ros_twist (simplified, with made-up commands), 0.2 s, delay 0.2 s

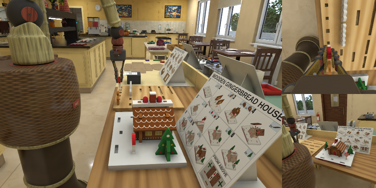R 323 348 132, 1 1 -100, 99 17 1, 11. Base. Camera 594 -718 445, -12 93 -35, 99 13 1

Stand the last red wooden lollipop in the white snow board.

twist: {linear: {x: 0.090, y: -0.198, z: 0.080}, angular: {x: 0.00, y: 0.00, z: 0.00}}
gripper: {position: 0.000}
cmd_vel: {linear: {x: 0.000, y: 0.000}, angular: {z: 0.00}}
